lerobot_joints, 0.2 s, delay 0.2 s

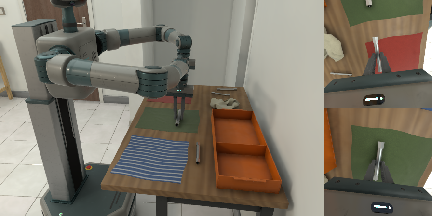R joints 90 17 -98 101 89 -82 -5, 563 -10 19, -1 0 -100, -100 3 1, 21. L joints 91 46 -89 112 -89 91 -26, 565 231 77, 0 0 -100, -100 3 0, 17. Torso joints 633. Base. Camera 639 -1117 625, -13 88 -45, 99 14 -1
{"right_j1.pos": 90.3, "right_j2.pos": 17.5, "right_j3.pos": -97.9, "right_j4.pos": 100.7, "right_j5.pos": 88.9, "right_j6.pos": -82.5, "right_j7.pos": -4.9, "right_grip.pos": 16, "left_j1.pos": 90.6, "left_j2.pos": 45.9, "left_j3.pos": -89.1, "left_j4.pos": 111.7, "left_j5.pos": -89.3, "left_j6.pos": 90.9, "left_j7.pos": -25.8, "left_grip.pos": 14, "t1.pos": 632.5, "forward.pos": 0.0, "left.pos": 0.0, "turn_left.pos": 0.0}

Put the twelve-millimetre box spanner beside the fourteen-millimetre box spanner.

{"right_j1.pos": 90.3, "right_j2.pos": 17.6, "right_j3.pos": -98.0, "right_j4.pos": 101.0, "right_j5.pos": 88.3, "right_j6.pos": -82.1, "right_j7.pos": -4.7, "right_grip.pos": 28, "left_j1.pos": 90.6, "left_j2.pos": 45.9, "left_j3.pos": -89.1, "left_j4.pos": 111.7, "left_j5.pos": -89.3, "left_j6.pos": 90.9, "left_j7.pos": -25.8, "left_grip.pos": 0, "t1.pos": 632.6, "forward.pos": 0.0, "left.pos": 0.2, "turn_left.pos": 0.0}
